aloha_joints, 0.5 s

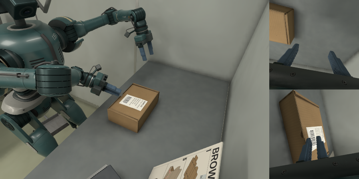R joints 100 -1 -117 124 -157 94 44, 412 69 105, 89 22 -41, 43 -7 90, 13. L joints 107 67 -90 108 -89 86 -148, 483 318 202, 34 -6 -94, 16 99 0, 78. Torso joints 332. Base. Camera 687 -493 596, -26 75 -60, 94 34 3
[1.866, 1.176, -1.574, 1.877, -1.561, 1.496, -2.590, 0.70, 1.752, -0.009, -2.046, 2.160, -2.732, 1.642, 0.763, 0.12, 0.332, 0.000, 0.000, 0.000]

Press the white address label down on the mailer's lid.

[1.865, 1.177, -1.574, 1.877, -1.561, 1.495, -2.591, 0.70, 1.801, 0.172, -1.854, 2.156, -2.443, 1.382, 0.605, 0.48, 0.332, 0.000, 0.000, 0.000]
